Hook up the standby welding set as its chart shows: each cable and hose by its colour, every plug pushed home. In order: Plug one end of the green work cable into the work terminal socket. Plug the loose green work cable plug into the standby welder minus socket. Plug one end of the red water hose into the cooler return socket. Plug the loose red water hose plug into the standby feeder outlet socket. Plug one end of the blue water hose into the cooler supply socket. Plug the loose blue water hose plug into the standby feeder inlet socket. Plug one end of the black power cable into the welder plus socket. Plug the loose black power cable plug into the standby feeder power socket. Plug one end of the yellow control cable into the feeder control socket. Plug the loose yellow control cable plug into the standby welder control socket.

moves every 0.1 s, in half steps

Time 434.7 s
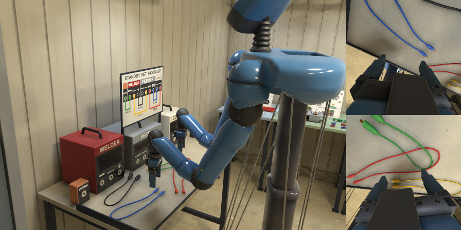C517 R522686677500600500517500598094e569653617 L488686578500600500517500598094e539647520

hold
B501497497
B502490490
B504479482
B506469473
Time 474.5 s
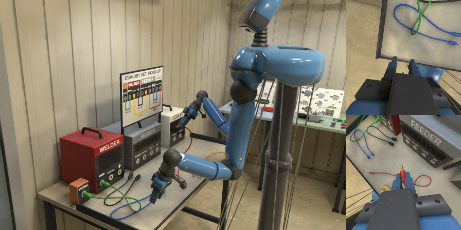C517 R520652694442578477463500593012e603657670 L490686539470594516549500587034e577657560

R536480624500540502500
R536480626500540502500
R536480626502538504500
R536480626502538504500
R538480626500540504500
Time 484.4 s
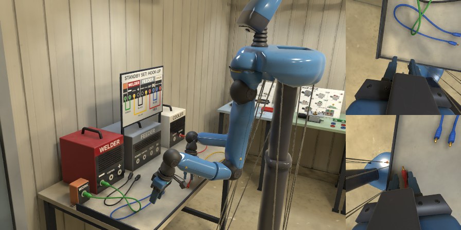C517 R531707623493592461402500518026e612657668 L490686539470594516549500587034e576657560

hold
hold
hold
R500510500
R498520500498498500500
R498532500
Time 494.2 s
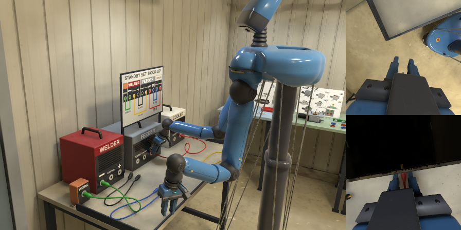C517 R479703704464591521549500587026e578652674 L505686515488599505588508548027e572657556

R520438495 L548500418475554485500
R534434508498494498500 L546498422479554485500
R551442523498486496500 L542500426483550485500
R576462540498478496500 L531510442486538491500
R599484551498474496500 L522518461488526497500
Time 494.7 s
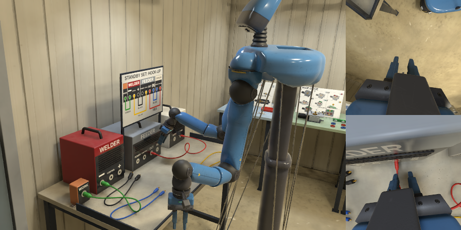C517 R491686708464592516540500591026e586655674 L517688492499599489600501496027e571656552

R611496558500472496500 L513518479492514500500
R613500558500470496500 L504516492
R611502558498470496500 L500512498498500500500
R609502556498470494500
R605502554500472494500
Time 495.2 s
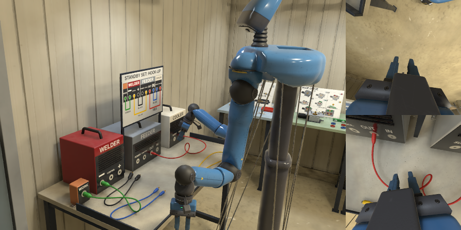C517 R522685723464593504513500599026e602657672 L519691490498599485599500490027e573657553

R596502547500476496500
R568502536500482496500
R543502522500488496500
R519502511
L500500500
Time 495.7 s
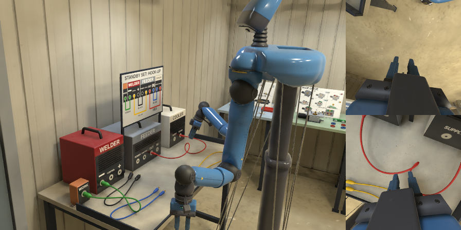C517 R538686731466594499498500600026e604657672 L519691490498599485600500490027e573657554

R500500500
hold
B500499499
B500495492
B501486480
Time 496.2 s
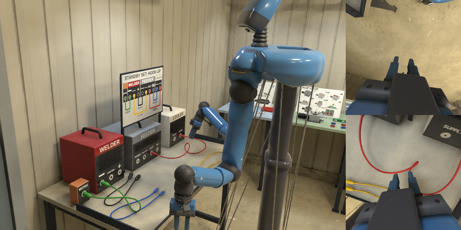C517 R540686733466594500499500600026e605657673 L518691491498599485599500489027e573657555

B501476466
B501468453
B501461442
B501455435
R504500504500500502500 B501452431
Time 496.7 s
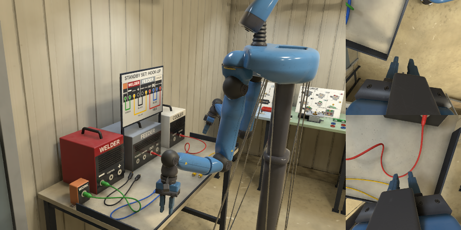C517 R569686763467594506519500598026e622657692 L502691530495599486595500470027e568657582

R504498499 B500452430
B500454432
B500458436
B501463444
B501470456
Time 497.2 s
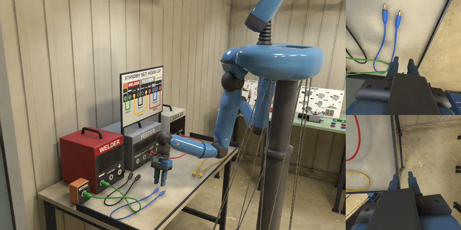C517 R617686793469594514542500591026e650657710 L493691585492599487585500447027e569657618

B501478468
B501488482
hold
hold
hold
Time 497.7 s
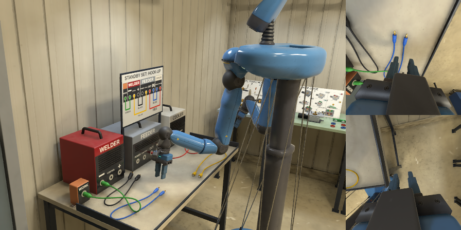C517 R630686799470594517548500588026e657657714 L493691598491599488582500442027e571657627

hold
hold
hold
hold
hold
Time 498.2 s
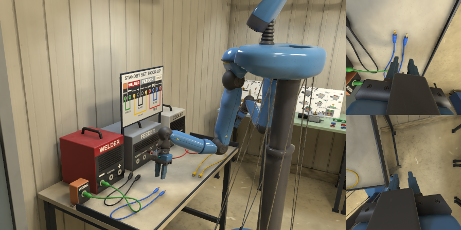C517 R630686799470594517548500588026e657657714 L493691598491599488582500442027e571657627

hold
hold
L501500502506500495500
L503500505513500491500
L501502506522500491500
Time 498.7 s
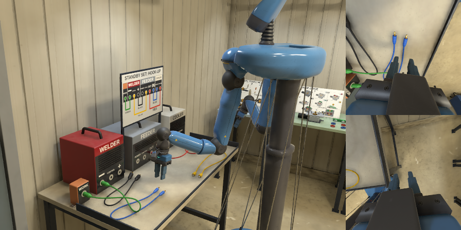C517 R629686798470594517548500588026e657657714 L493691598494600493582500442027e569656626

L499506507529500490500
L501522506532500488500
L501542506531500487500
L503554505524502481500
L506558504518504478500
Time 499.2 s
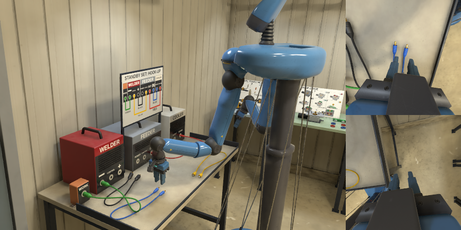C517 R629686798470594517548500588026e657657714 L493700600508598520582505443027e561654621

L506546504511502481500
L503530501505502488500
L500514500
hold
hold
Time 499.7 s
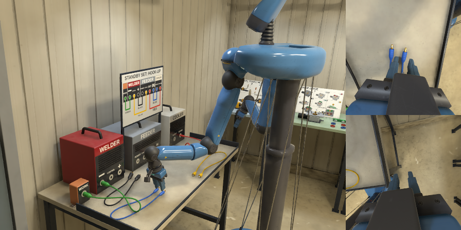C517 R629686798470594517548500588026e657657714 L494708601518595525581500441027e556653618

hold
hold
L503506501509500496500
L505516502520500490500
L505530502522502487500
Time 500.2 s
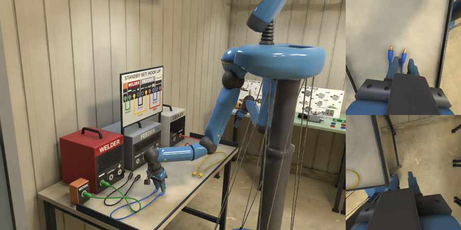C517 R630686799470594517548500588026e657657714 L495709601520593530581501441027e554652616

L505538502519504484500
L503532501510502488500
L501522502
L501512502
L503502501500502500473
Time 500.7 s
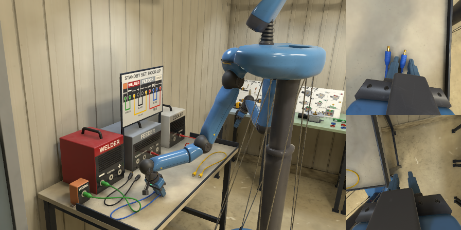C517 R629686798470594517548500588026e657657714 L495717601529587540580500440027e548649613

L502502499
hold
hold
hold
hold
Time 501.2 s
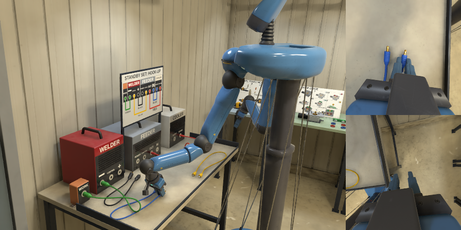C517 R630686798470594517548500588026e657657714 L496717601530587540580500440013e548648613

L499500503
L499486503
L498470501497498504500
L495454498491492518500
L492442502487488531500
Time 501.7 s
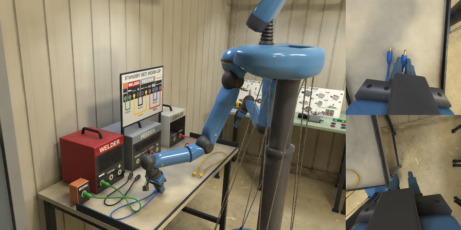C517 R629686798470594517548500588026e657657714 L495712601527589538580501441013e552651615

L494434523491480531500
L492432547501472524500
L489424568512464519500
L490416583523458515500
L492410591531458509500
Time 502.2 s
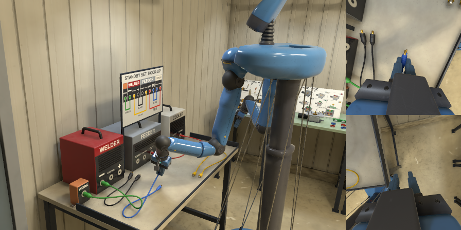C517 R629686798470594517548500588026e657657714 L492690615491590542592524468013e568656623

L494406595539462503500
L496406594543466496500
L496404594542472490500
L498406593538478486500
L498406593534482483500
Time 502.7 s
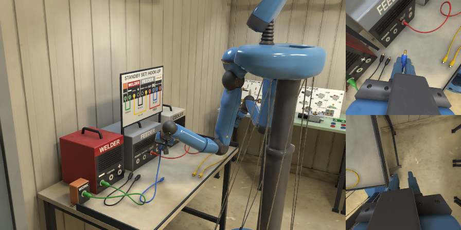C517 R630686798470594517548500588026e657657714 L492664641479572566597523506013e572657626

L499406592529486481500
L499406592523490479500
L499408588517490480500
L499408588512486483500
L502414593508480489500
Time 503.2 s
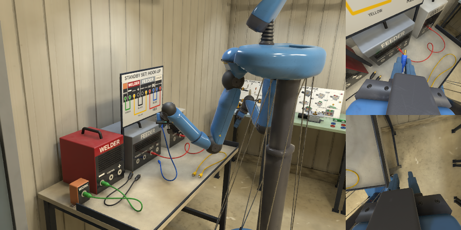C517 R629686798470594517548500588026e657657714 L491639666481563575598503522013e562655628

L508422601507472496500
L524444609504468498500
L539470613499470498500
L546490613495472498500
L545500612493472495500
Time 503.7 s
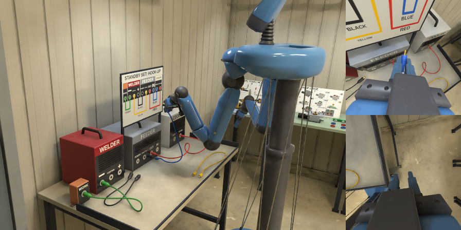C517 R630686798470594517548500588026e657657714 L499627696463564567588500548013e563655639

L550504609493472495500
L560506602491474496500
L564506600492474493500
L560508602494474492500
L554522603491476491500
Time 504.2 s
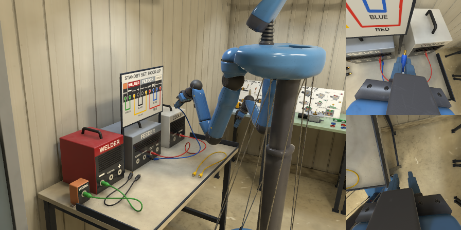C517 R629686798470594517548500588026e657657714 L515629725451571551572500569013e568653656

L549540603490478489500
L540564592490482489500
L528588578492488488500
L519600569492492488500
L515604562492492488500
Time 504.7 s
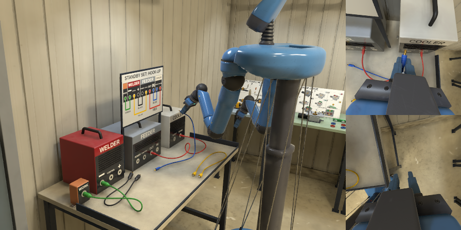C517 R630686799470594517548500588026e657657714 L525649750452580535560501580013e572649667

L516606559494492487500
L517606561494494487500
L515606562494494487500
L514606560493494486500
L514602558493494486500
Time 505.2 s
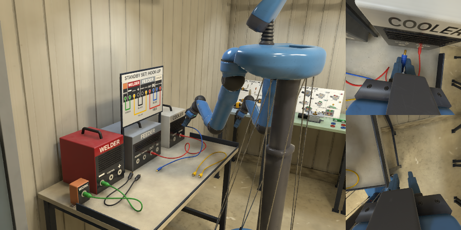C517 R630686798470594517548500588026e657657714 L529678767459588525554501584013e572644676

L513596556495494487500
L510574542497494490500
L506546526499496494500
L504522512500498496500
hold
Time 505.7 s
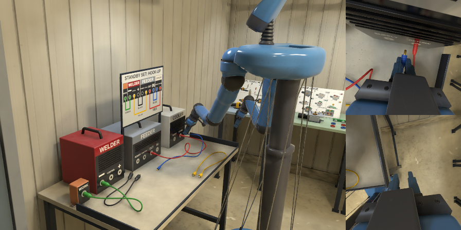C517 R629686799470594517548500588026e657657714 L532696777464591520550501587013e571636687

hold
hold
hold
hold
L500500500
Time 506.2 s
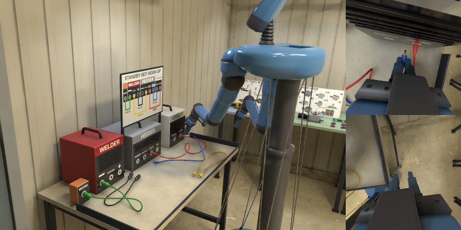C517 R629686798470594517548500588026e657657714 L532696777464591520550500587013e570636687

hold
hold
L491500487
L481502471
L468512458
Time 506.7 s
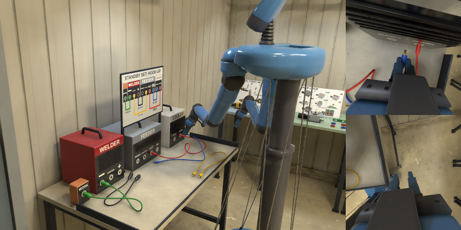C517 R630686799470594517548500588026e657657714 L530696774465591520550500587013e570638685

L459524454
L460536469
L468540489
L477528503
L486512507
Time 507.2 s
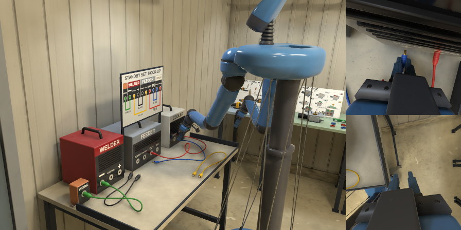C517 R629686798470594517548500588026e657657714 L520705768465591520549500587013e566640681

L487502509
L482500509
L480498510
L477500512
L483500511
